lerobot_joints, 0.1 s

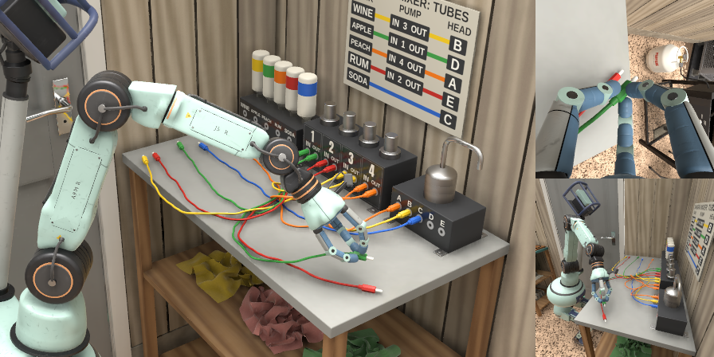R joints 36 1 102 -17 26 97, 474 -367 87, 39 -56 -73, -52 -79 33, 11, tips 0 -14 146, 9 5 145, -13 8 147. Torso joints 25. Base. Camera -453 -1343 975, 51 71 -48, 82 -58 1
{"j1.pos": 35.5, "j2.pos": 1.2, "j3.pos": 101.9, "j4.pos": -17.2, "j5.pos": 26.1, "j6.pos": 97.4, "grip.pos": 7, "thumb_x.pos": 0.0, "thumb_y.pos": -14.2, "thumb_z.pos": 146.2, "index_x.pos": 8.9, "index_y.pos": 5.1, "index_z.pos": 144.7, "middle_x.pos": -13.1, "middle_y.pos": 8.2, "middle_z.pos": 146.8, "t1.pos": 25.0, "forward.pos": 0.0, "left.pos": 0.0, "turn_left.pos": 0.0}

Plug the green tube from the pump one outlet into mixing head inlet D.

{"j1.pos": 37.1, "j2.pos": 3.1, "j3.pos": 98.1, "j4.pos": -1.1, "j5.pos": 27.3, "j6.pos": 76.6, "grip.pos": 0, "thumb_x.pos": 0.0, "thumb_y.pos": -10.8, "thumb_z.pos": 144.7, "index_x.pos": 9.0, "index_y.pos": 5.0, "index_z.pos": 144.7, "middle_x.pos": -9.1, "middle_y.pos": 3.6, "middle_z.pos": 144.1, "t1.pos": 25.0, "forward.pos": 0.0, "left.pos": 0.0, "turn_left.pos": 0.0}
